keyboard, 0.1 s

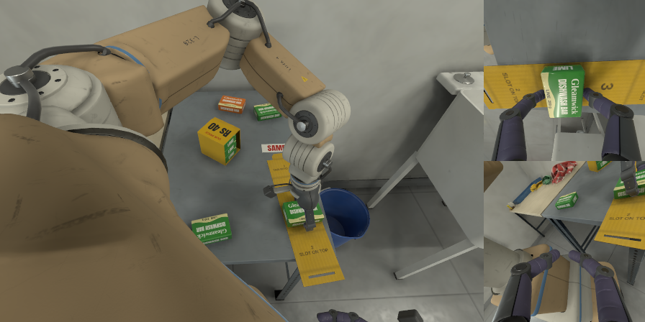R 142 508 34, -79 45 42, 62 54 57, 13, tips 0 -15 146, 0 14 147. L 151 546 274, 16 99 2, -16 0 99, 57, tips 0 37 146, 0 -37 147. Base. Head 53 51. Camera 1371, 0 78 62, 100 0 0

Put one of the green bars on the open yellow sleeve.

R> x1 L> r10 w2 z25 thumb 0 5 0 index 0 -5 0
